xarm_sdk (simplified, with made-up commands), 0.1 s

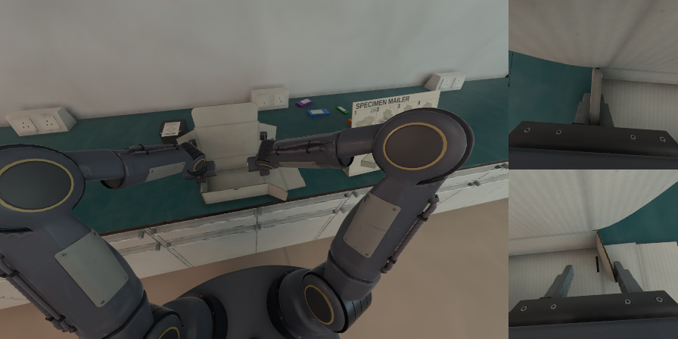R 511 -133 50, 55 -2 -84, -2 -100 0, 66. L 525 96 23, 41 -1 -91, -2 -100 0, 9. Base. Camera 49 -16 573, 65 -13 -75, -20 -98 0
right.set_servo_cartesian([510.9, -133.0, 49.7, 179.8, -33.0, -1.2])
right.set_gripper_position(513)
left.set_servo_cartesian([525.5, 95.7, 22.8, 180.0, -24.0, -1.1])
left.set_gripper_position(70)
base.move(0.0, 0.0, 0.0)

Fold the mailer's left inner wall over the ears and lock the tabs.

right.set_servo_cartesian([510.8, -112.7, 51.9, 180.4, -33.1, -1.6])
right.set_gripper_position(451)
left.set_servo_cartesian([526.2, 95.6, 21.9, 179.8, -24.9, -1.1])
left.set_gripper_position(0)
